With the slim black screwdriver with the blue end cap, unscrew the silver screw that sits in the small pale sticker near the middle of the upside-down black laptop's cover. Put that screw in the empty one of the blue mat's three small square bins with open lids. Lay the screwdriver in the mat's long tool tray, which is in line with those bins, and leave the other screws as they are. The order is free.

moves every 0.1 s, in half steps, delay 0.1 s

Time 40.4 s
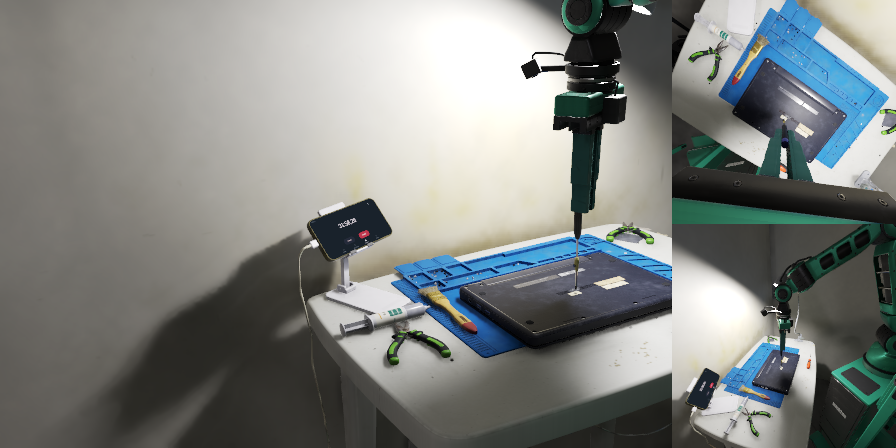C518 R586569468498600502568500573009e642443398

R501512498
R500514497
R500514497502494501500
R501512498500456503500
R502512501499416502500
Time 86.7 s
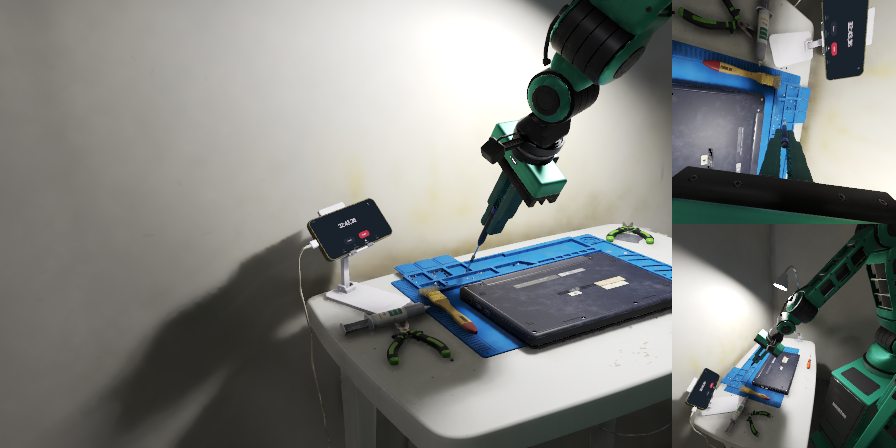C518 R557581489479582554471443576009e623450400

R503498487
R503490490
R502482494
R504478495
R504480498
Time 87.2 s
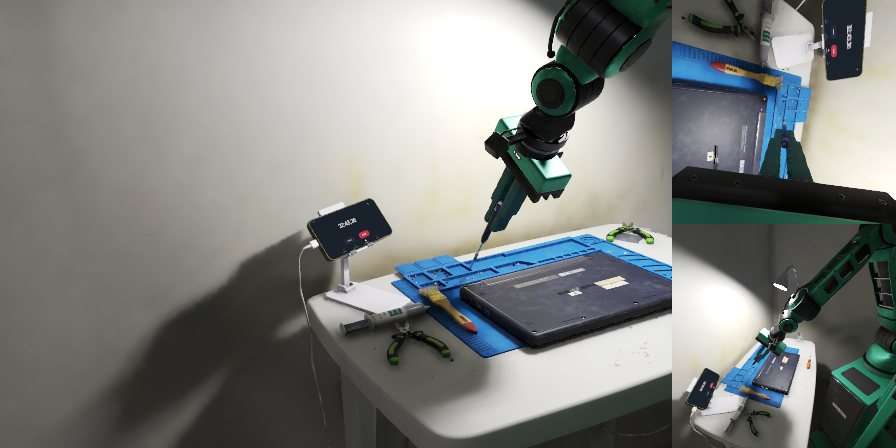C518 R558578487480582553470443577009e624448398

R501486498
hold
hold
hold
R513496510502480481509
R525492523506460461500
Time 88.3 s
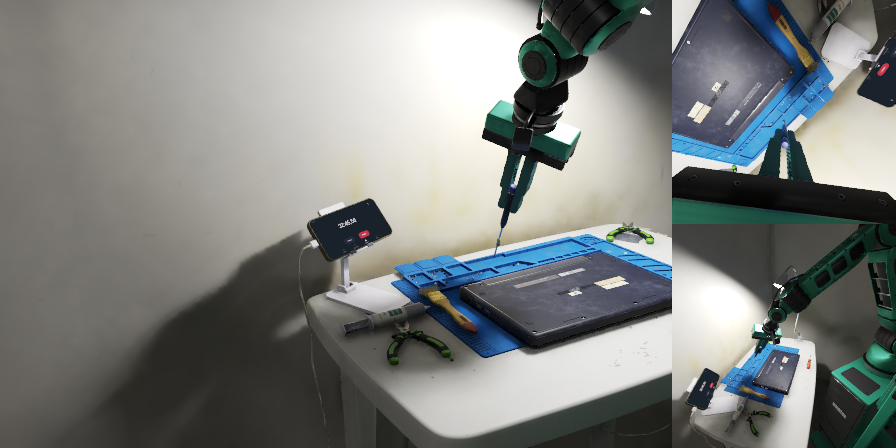C518 R567574496494587548416470545010e623449399

R530496537491432441500
R530498537487430443500
R528500535484428443500
R527502534481428444500
R525502533480430445500
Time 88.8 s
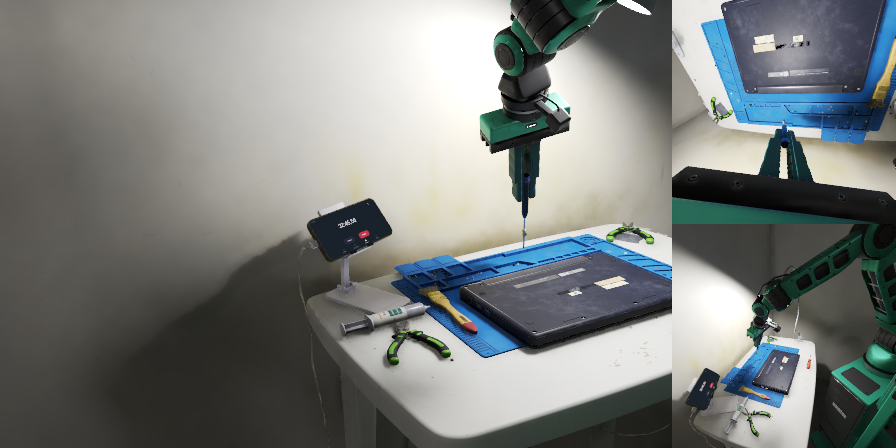C518 R576574506514590541405523481010e612456403

R521504532476430447500
R518506529472430449500
R516510528469430449500
R514510527465430451500
R513512526462432452500
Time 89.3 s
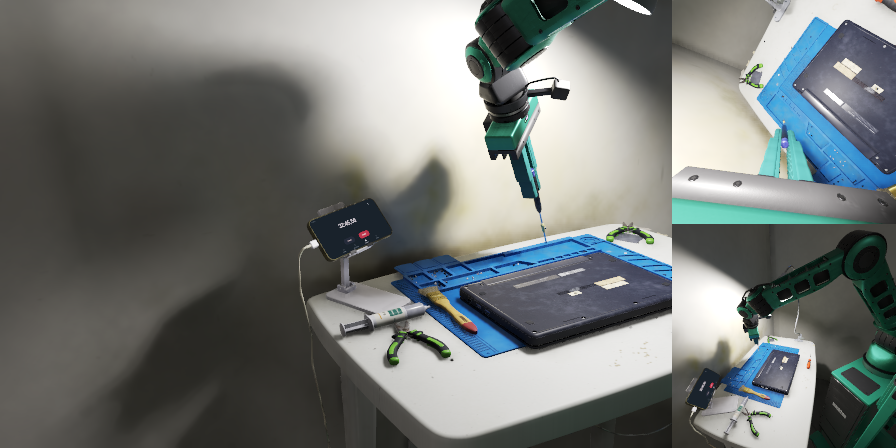C518 R582576515533588533457546422010e597469406

R511514524461434453500
R507516521457434455500
R505516519456438459500
R510518516470460473500
R513520510487482490500
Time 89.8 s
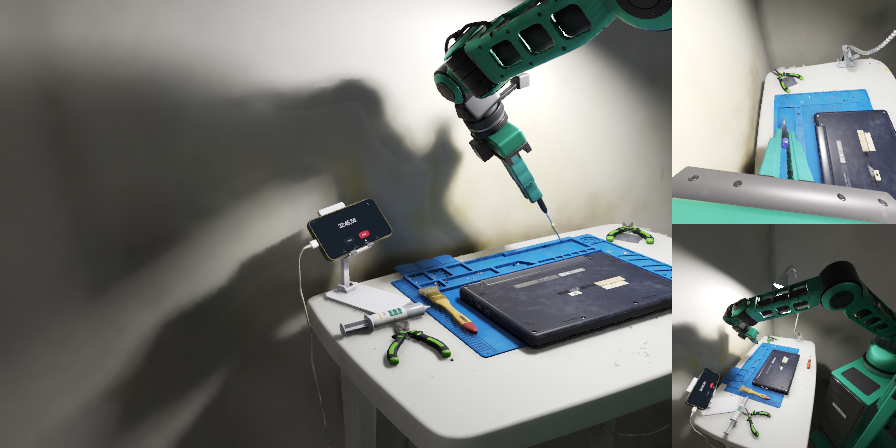C518 R584580522551582525528512405010e582489411

R496524499495494506500
R470530489493500515500
R456540488490502522509
R453546485488502528500
R456550485488502531500
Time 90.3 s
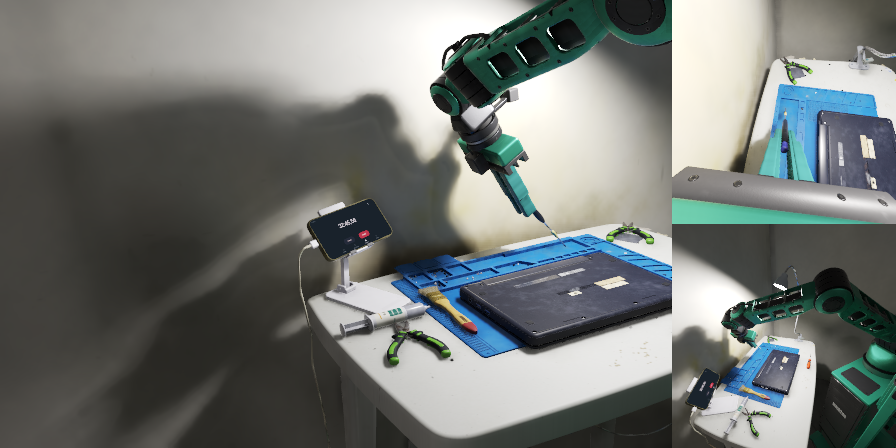C518 R580588522546586521535504407010e584491416

R456552488489502532500
R460554489489500532500
R463552488489500532500
R472542490492500527500
R481534492494500521500
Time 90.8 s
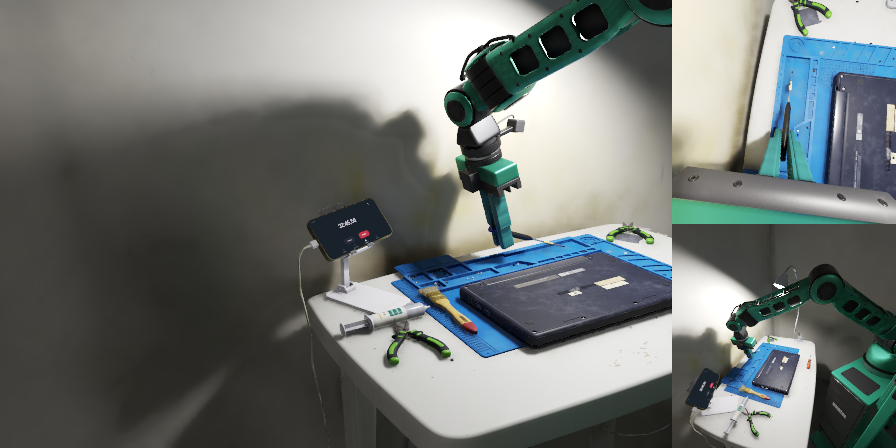C518 R569602519520597512534504406010e596487427

R489522494496500515500
R494512498498502509497
R495506496499500504500
hold
R501498498499500502509
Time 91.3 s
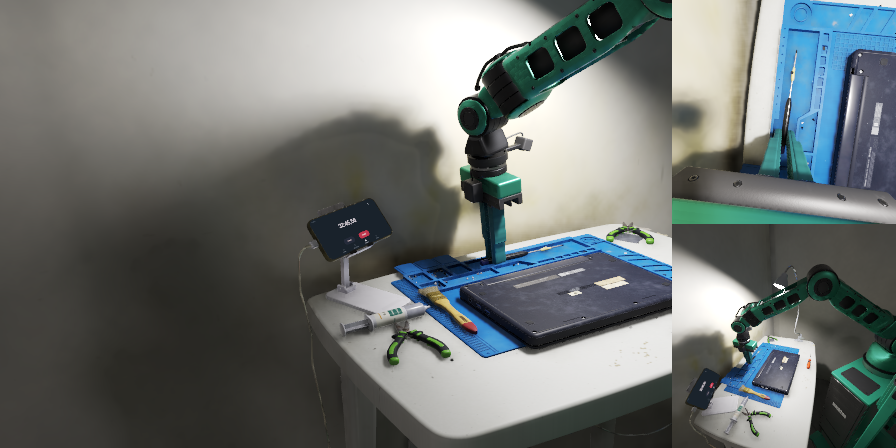C518 R566608519509599508533505406010e602487431

hold
hold
hold
hold
hold
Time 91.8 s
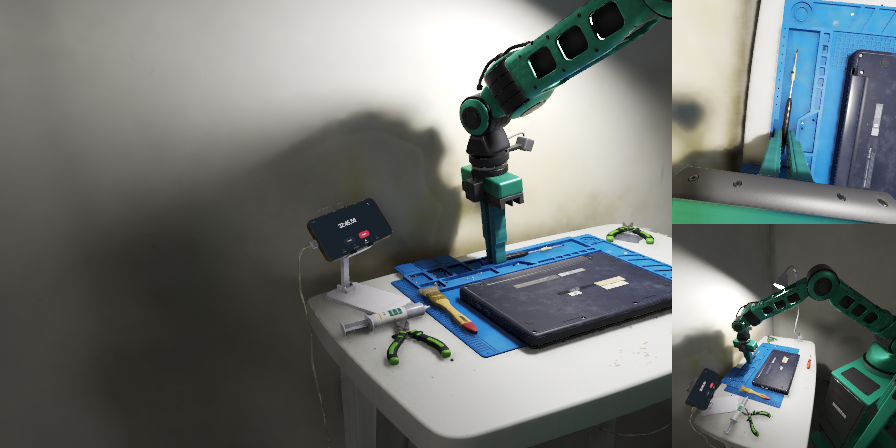C518 R566608519508599508533504406010e602487432

hold
R500500497501500498510
R500500497501500498507
hold
hold
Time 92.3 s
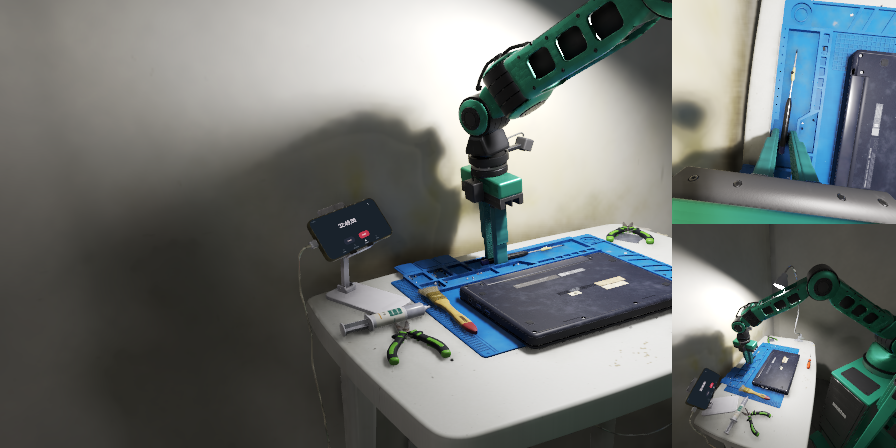C518 R566608519509599508533505406019e602487432

hold
R498498499
R498492499
R500482497
R499470494
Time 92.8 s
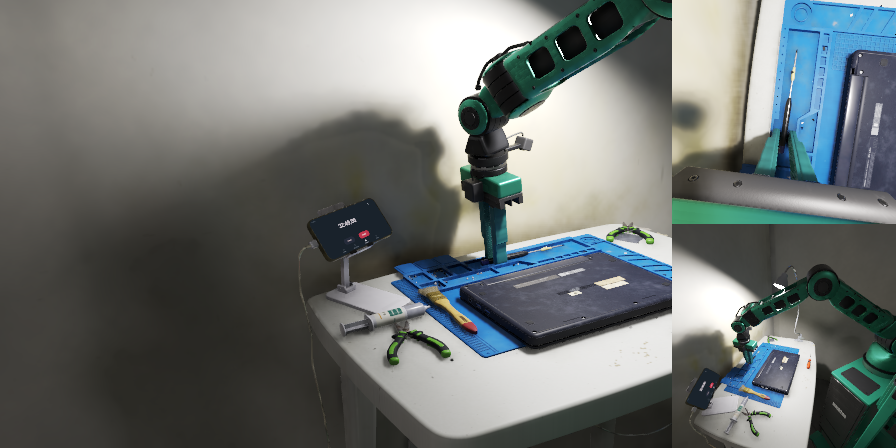C518 R566608519509599508533505406017e602487432

R498458493
R499440489502500501540
R502422481500500500540
R502410476500500500540
R504410473500500500540
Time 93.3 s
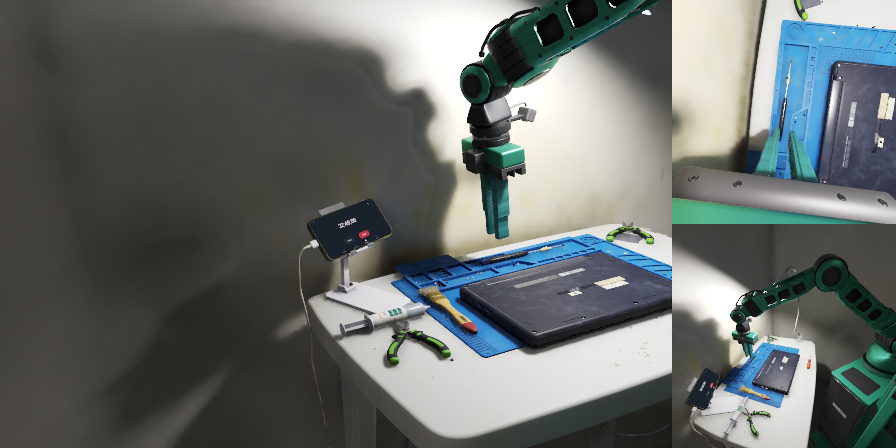C518 R566592516508599508533505406017e604479427

R505420471500500500540
R504440475498500499540
R501462483498500499540
R501486493500500500540
R500496497500500500540
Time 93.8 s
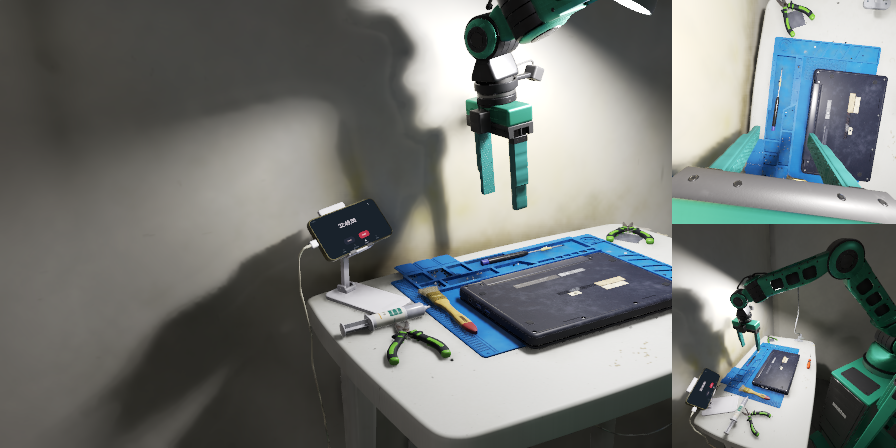C518 R567576510508599508533505406097e609469419

R500498497500500500531
hold
hold
R498500499
hold
hold
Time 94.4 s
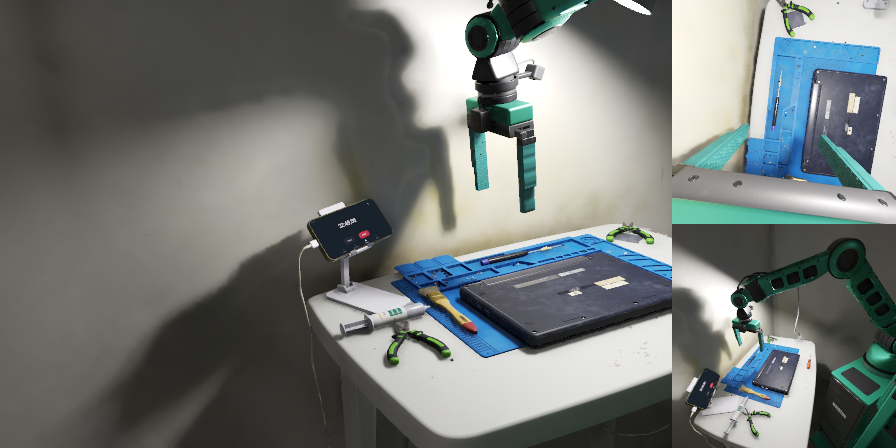C518 R568576510508599508533505406128e609469419

hold
hold
hold
hold
hold
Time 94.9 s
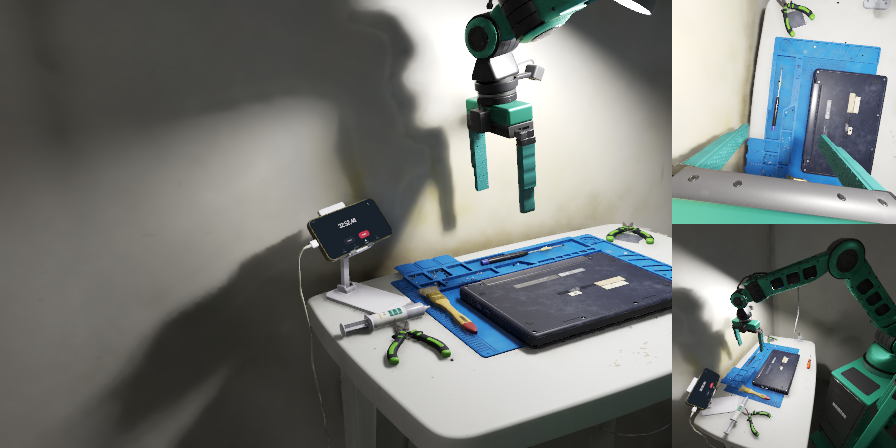C518 R567576510508599508533505406128e609469419

hold
hold
hold
hold
hold
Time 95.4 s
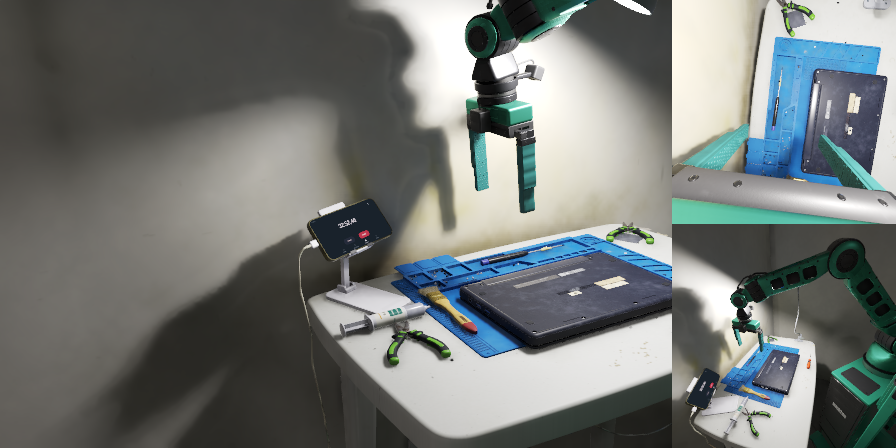C518 R567576510508599508533505406128e609469419

done
